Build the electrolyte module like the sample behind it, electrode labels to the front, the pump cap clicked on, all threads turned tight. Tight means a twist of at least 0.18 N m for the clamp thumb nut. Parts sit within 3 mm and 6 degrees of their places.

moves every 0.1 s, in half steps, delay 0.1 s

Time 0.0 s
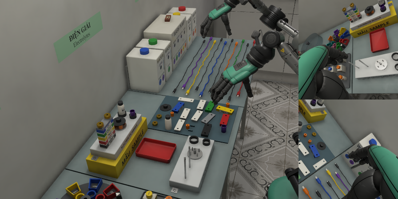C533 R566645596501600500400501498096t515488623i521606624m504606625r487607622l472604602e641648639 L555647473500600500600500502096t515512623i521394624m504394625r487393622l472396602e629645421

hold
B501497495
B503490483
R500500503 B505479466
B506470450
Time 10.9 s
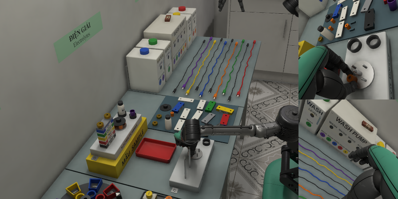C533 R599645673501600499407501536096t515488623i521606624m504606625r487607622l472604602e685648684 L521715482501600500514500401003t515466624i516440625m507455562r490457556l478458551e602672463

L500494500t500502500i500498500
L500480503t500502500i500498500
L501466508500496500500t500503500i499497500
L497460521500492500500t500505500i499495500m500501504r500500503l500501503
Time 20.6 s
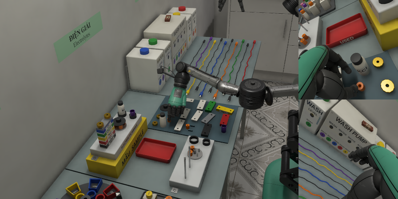C533 R599645673501600499407501536096t515488623i521606624m504606625r487607622l472604602e685648684 L505718547478598503515500599013t515473624i515433626m507457574r490460565l479461559e584672516

hold
L500498500
hold
L500500500
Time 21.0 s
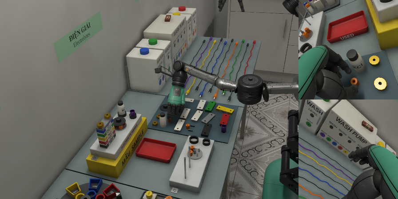C533 R599645673501600499407501536096t515488623i521606624m504606625r487607622l472604602e685648684 L504718548477597502512500599013t515473624i515433626m507457574r490460566l479461559e584672518

L500512500
L500524500
L500528500
L500524500
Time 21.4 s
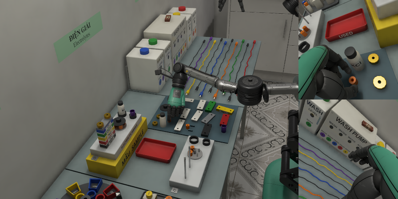C533 R599645673501600499407501536096t515488623i521606624m504606625r487607622l472604602e685648684 L504721548477597503512500599013t515473624i515433626m507457574r490460566l479461559e584673518

L501514498
hold
hold
hold
hold
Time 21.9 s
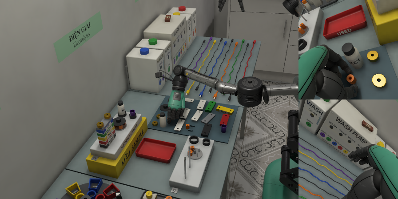C533 R599645673501600499407501536096t515488623i521606624m504606625r487607622l472604602e685648684 L504724548477597503512500599013t515473624i515433626m507457574r490460566l479461559e584675518

Lt500498500i500504499
Lt500496500i500507499
Lt500496500i500506500
Lt500496500i500504500
Lt500496500i501504500
hold
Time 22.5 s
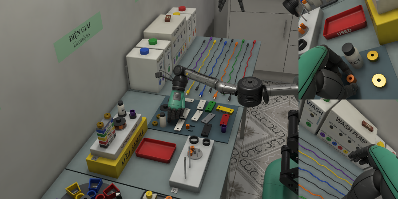C533 R599645673501600499407501536096t515488623i521606624m504606625r487607622l472604602e685648684 L504724548477597503512500599006t515469624i515439625m507457574r490460566l479461559e584675518

Li500501500
Lt500497499i500504499r500500499
Lt501493497i501508497m500500498r500500497l500500498
Lt501489497i502511496m500500497
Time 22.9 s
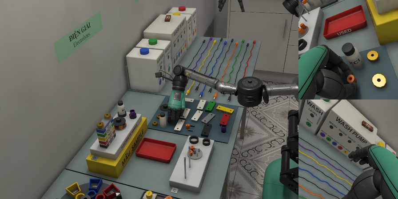C533 R599645673501600499407501536096t515488623i521606624m504606625r487607622l472604602e685648684 L504724548477597503512500599004t515468624i516440626m507457574r490460566l479461559e584675518

L500496500t501490497m500500497r500500497l501500497
L500480500t501489497m500500497r500500497e500484500
L500458500m500500497r500500497l501499498
L502438494500502500500m500500497r500500497l500500498
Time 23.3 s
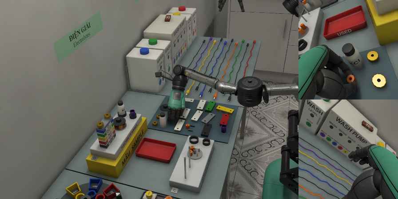C533 R599645673501600499407501536096t515488623i521606624m504606625r487607622l472604602e685648684 L504723548477597502512500599002t515467624i516442625m507457571r490460562l479461556e584674518

L505434488500504500500m500500497r500500497l500500498
L508444473500510500500
L514462454500514500500m500500497r500499497l500499498
L522480423500522500500
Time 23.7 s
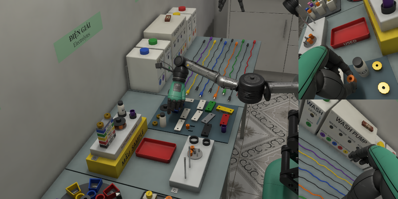C533 R599645673501600499407501536096t515488623i521606624m504606625r487607622l472604602e686648684 L505710546477597503515500599002t515467624i516442625m507456567r490460559l479460554e584668513

L531488400500532500500m500500497l500499498e524496351
L538492380500538500500e545496335
L542492372501540498500t502490497m500499498r499499499l500499499e565498340
L544492371501542498500e582500351
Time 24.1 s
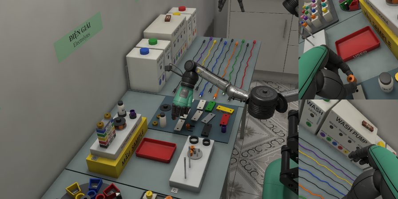C533 R599645673501600499407501536096t515488623i521606624m504606625r487607622l472604602e685648684 L511707527478597507535501594002t515467624i516442625m507456564r491459557l478459552e589668485

L544492371498542499500e596502366
L542494370498542499500e608502382
L539494373500540500500
L536502386500536500500
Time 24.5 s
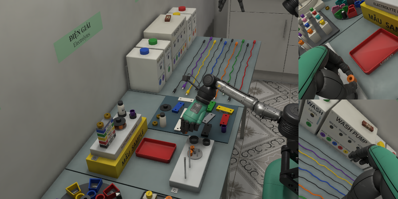C533 R599645673501600499407501536096t515488623i521606624m504606625r487607622l472604602e685648684 L521706498483597514564500576003t516467624i516442625m507455563r490458556l478458551e614668452

L530514407501530498500
L520520435501520498500
L511520460500512500500
L506514481500506500500
